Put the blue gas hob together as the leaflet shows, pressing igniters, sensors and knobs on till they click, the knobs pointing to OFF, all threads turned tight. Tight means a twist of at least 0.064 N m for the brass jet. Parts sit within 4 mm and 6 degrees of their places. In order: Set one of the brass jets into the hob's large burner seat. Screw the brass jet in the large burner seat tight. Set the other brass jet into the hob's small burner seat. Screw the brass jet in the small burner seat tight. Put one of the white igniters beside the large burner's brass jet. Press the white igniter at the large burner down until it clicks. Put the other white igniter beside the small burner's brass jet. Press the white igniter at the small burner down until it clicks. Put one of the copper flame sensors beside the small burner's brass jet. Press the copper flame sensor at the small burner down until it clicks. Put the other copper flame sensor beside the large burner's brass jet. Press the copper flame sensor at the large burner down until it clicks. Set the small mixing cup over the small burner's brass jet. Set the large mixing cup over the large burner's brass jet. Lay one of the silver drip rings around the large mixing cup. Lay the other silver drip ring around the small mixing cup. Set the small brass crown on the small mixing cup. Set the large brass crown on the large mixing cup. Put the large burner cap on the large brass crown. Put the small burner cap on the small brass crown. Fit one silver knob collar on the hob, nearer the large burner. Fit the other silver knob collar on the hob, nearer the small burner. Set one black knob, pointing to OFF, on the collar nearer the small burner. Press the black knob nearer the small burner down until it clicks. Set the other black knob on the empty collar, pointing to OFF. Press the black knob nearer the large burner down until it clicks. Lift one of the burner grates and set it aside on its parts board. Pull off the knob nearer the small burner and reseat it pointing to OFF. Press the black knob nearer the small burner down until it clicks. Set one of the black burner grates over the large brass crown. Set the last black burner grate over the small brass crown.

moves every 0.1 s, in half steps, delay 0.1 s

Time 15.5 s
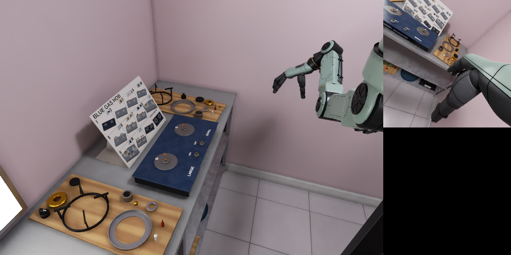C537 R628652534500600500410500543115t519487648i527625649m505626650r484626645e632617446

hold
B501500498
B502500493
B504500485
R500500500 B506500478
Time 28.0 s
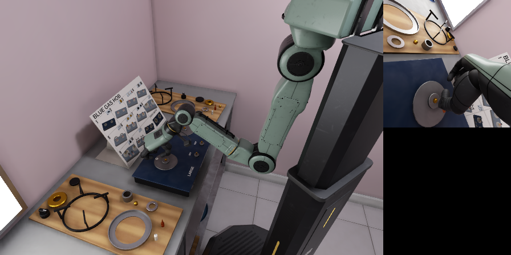C537 R466691452494597523404501471015t522533629i524580631m508552590r487548580e573665429

R463514402499482503500
R463514402501482502500
R462516400501482502500
R461514403501482502500
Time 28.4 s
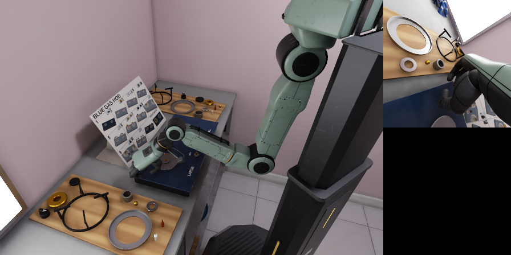C537 R456694426489597523410500457015t522533629i524580631m508552590r487548580e568665427

R464514412501482502500
R476522438498488501500
R488530470
R495520491
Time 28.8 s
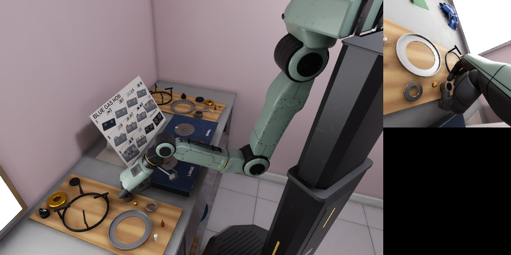C537 R450698410487596523415501448015t522533629i524580631m508552590r487548580e564664425

hold
hold
R498516501
R496532502500498500500
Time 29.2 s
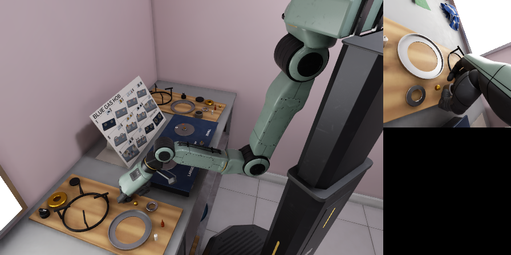C537 R450701409486597522415500448015t522533629i524580631m508552590r487548580e564664425

R497538504
R497536504
R498530501
R500524500
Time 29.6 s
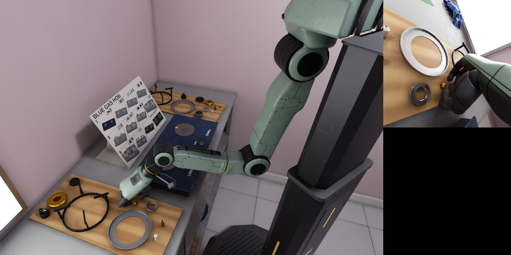C537 R449709409486597522415500447015t522533629i524580631m508552590r487548580e565664425

R500514500
hold
Ri499500501
Rt500502500i500499501
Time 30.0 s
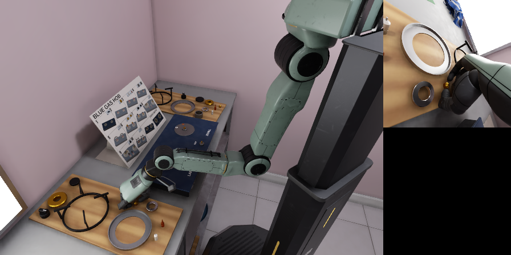C537 R449711409486597522415500447014t522533629i523579630m508552590r487548580e565664425

R503504501t500505500i500496501
hold
Ri501495501
Rt500502500i501495500
Ri501495500
